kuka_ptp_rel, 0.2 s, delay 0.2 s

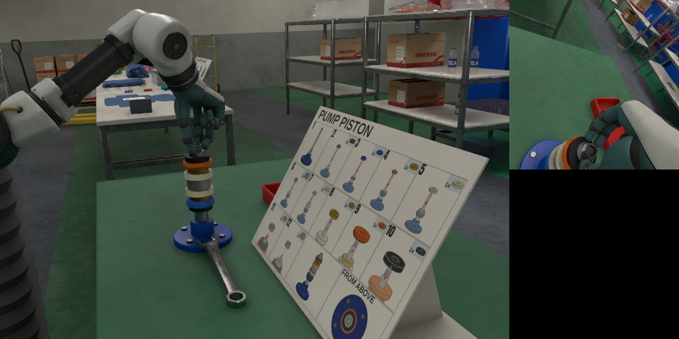R joints 19 28 107 51 -92 -28, 485 -292 1002, -1 -1 -100, 73 68 -1, 23, tips 15 28 124, 24 66 125, 6 66 125, -10 40 63, -22 40 57. Torso joints 444. Base. Camera 240 -1144 1209, 38 88 -29, 91 -40 -4

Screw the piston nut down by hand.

PTP_REL {A1 0.03, A2 0.36, A3 -0.09, A4 0.93, A5 -0.10, A6 -0.32}
GRIP(7.6)
SET_thumb({thumb_x 0.7, thumb_y 7.8, thumb_z -3.2})
SET_index({index_x -0.9, index_y -3.4, index_z -2.2})
SET_middle({middle_x 0.5, middle_y -2.9, middle_z -1.3})
SET_ring({ring_x 0.1, ring_y -0.2, ring_z -1.3})
SET_little({little_x -0.3, little_y 0.1, little_z -1.1})
